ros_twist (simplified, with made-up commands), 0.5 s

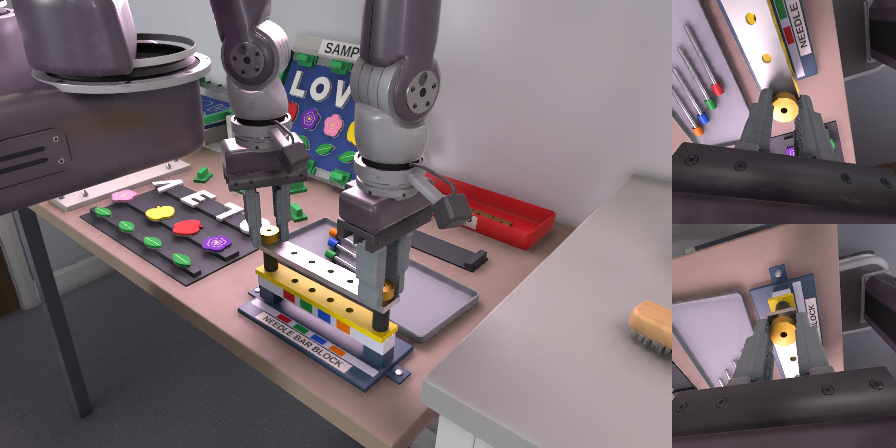R 253 -307 892, 0 1 -100, -100 6 0, 26. L 252 -125 892, 0 -1 -100, -87 49 -1, 25. Base. Camera -152 -597 1239, 66 58 -48, 66 -75 1

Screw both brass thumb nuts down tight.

right_twist: {linear: {x: -0.002, y: 0.000, z: 0.000}, angular: {x: -0.02, y: 0.02, z: -2.25}}
right_gripper: {position: 0.000}
left_twist: {linear: {x: 0.000, y: 0.000, z: -0.002}, angular: {x: 0.01, y: -0.02, z: -2.23}}
left_gripper: {position: 0.000}
cmd_vel: {linear: {x: 0.000, y: 0.000}, angular: {z: 0.000}}
